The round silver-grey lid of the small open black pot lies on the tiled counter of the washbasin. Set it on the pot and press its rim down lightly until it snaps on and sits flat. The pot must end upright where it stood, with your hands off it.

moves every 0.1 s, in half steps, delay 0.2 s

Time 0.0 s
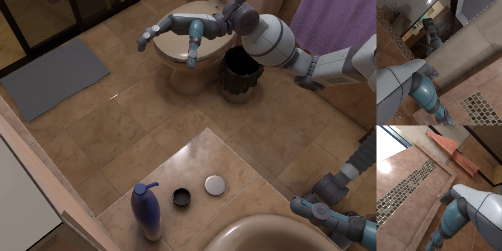C560 R491658397454508412411496546119t521486652i530630654m506630655e623735444 L537606261402511517517499599119t521514652i530370654m506370654e669574203

hold
Ri499500500m500498500
R500500500i497500500m500476498 L500500500
Ri494500500m501446482
Ri493500499m502433454
Rm502450448
Rm502478462
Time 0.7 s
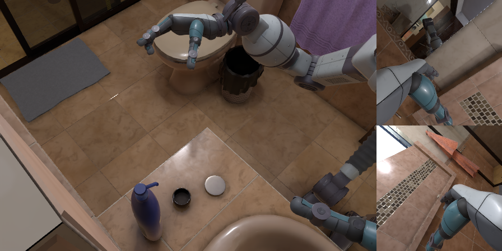C560 R491658397454508412411496546103t521486652i526629653m506590645e623735444 L537606261402511517517499599119t521514652i530370654m506370654e669574202

Rm501494484
Rm501498492
Ri499499500m500499494
R504506491504498500500t500503501i499496500
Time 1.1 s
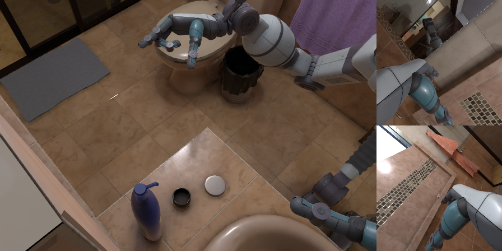C560 R491658397454508412411496546083t521486652i522625654m508555598e623735444 L537606261402511517517499599119t521514652i530370654m506370654e669574202

R512518475510492498500t500507501i499493500
R519530454520486496500t500510501i500493499
R527540437527482495500t500511501i500493499
R530544430529480494500t500510500i500499499
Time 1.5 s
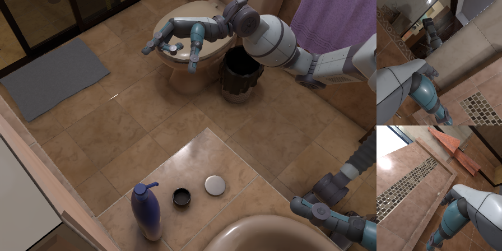C560 R492661393457512411410495543074t522491653i521618656m508554593e623734445 L537606261402511517517499599119t521514652i530370654m506370654e669574202

R533546429529478494500t500505500i500497500
R533546429531478495500t500504500i500497500
R531548428531478495500t499500500i500499500
R531548428529478494500t500507500i501494500m500500498
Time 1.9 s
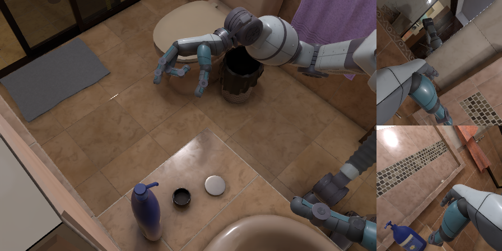C560 R499671378471533410404491528061t522502653i521613655m508554593e625729453 L537606261402511517517499599119t521514652i530370654m506370654e669574202

R531550428529478494500t500501500i500499500m500501500
R532552427531478495500i500499500
R532552427531478495500t500500499i500502500m500500501
R533550429529476494500t500501500i500501500
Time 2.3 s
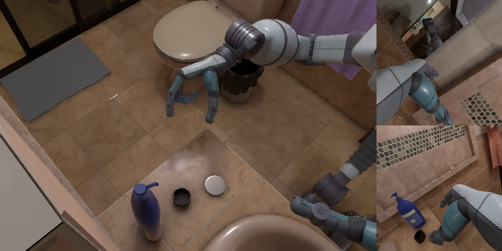C560 R506682363486553416401490511056t521505653i522609655m508554592e620722461 L537606261402511517517499599119t521514652i530370654m506370654e669574203

R532544431529476494500
R531542433531478495500
R531542433530478496500
R527544437526480497500
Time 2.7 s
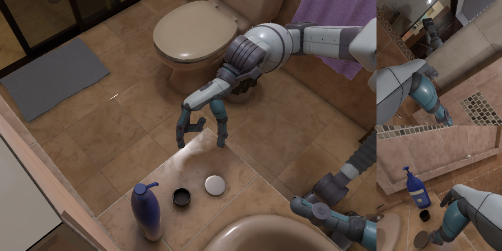C560 R514693348501570429400494492056t522505653i522610655m508554593e608714466 L537606261402511517517499599119t521514652i530370654m506370654e669574203

R523544445520486496500
R518538457512492497500
R512530470507494499500
R505516485
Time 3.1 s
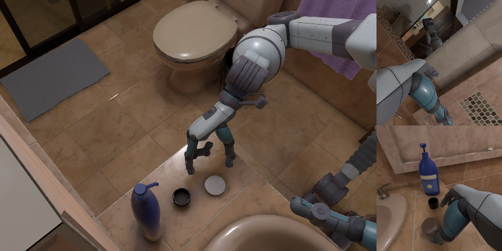C560 R520703336511581443402499480056t522506653i522610655m508554593e591705468 L537606261402511517517499599119t521514652i530370654m506370654e669574203

R501506494
hold
hold
hold
R501502498
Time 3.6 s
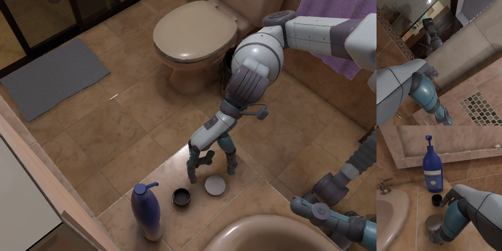C560 R521706333513582444402500478056t522506653i522610655m508554593e588704467 L537606261402511517517499599119t521514652i530370654m506370654e669574202

R504506495
R505508494
R505508494
R505508494
R505508494
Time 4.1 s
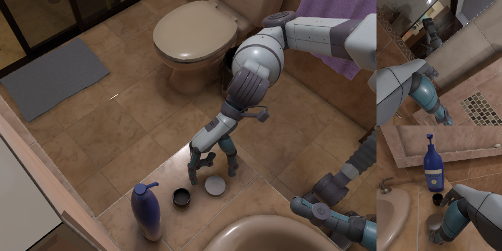C560 R522708332513582444402500478056t522506653i522610655m508554593e588705466 L537606261402511517517499599119t521514652i530370654m506370654e669574202

R505508494498500499500
R505508494
R504510495
R504510495
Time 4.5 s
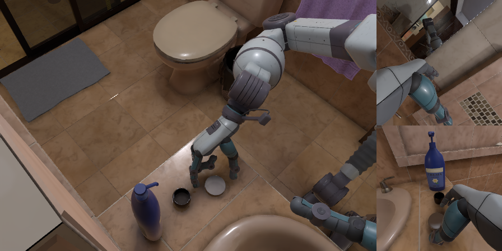C560 R523709331513582444403500478056t522506653i522610655m508554593e588706466 L537606261402511517517499599119t521514652i530370654m506370654e669574202

R504510495
R503510495
R501510498
R500510500
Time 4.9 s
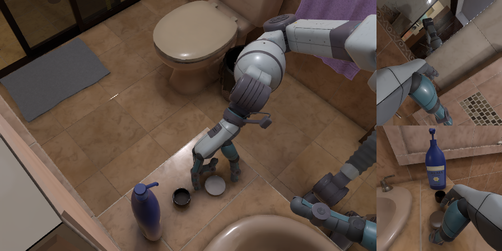C560 R524711330513582444402500478056t522506653i522610655m508554593e589707465 L537606261402511517517499599119t521514652i530370654m506370654e669574202

R500510500
R500510500
R500510500
R500500500
